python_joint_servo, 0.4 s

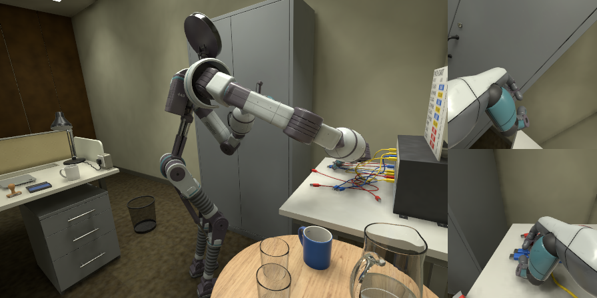R joints 67 59 -68 71 143 -43 -46, 730 -363 792, -13 62 -78, 90 40 17, 7, tips 24 39 133, 26 78 136, 9 55 93. L joints 51 -3 -65 132 -54 -115 120, 534 -140 1159, 85 -40 -34, -42 -91 0, 7, tips 24 -39 133, 27 -78 135, 9 -54 93. Torso joints 493. Base. Camera -336 -1244 1251, 38 89 -24, 91 -40 -7
right.servo_j([1.161, 1.026, -1.183, 1.239, 2.488, -0.752, -0.804])
right.gripper.move(0.007)
right.move_thumb(0.024, 0.039, 0.133)
right.move_index(0.026, 0.078, 0.136)
right.move_middle(0.009, 0.055, 0.093)
left.servo_j([0.886, -0.058, -1.142, 2.300, -0.940, -2.009, 2.090])
left.gripper.move(0.007)
left.move_thumb(0.024, -0.039, 0.133)
left.move_index(0.027, -0.078, 0.135)
left.move_middle(0.009, -0.054, 0.093)
torso.move(0.493)
base.move(0.000, 0.000, 0.000)

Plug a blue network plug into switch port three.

right.servo_j([1.149, 1.027, -1.183, 1.260, 2.477, -0.733, -0.804])
right.gripper.move(0.000)
right.move_thumb(0.025, 0.045, 0.133)
right.move_index(0.027, 0.073, 0.136)
left.servo_j([0.887, -0.059, -1.141, 2.299, -0.939, -2.008, 2.090])
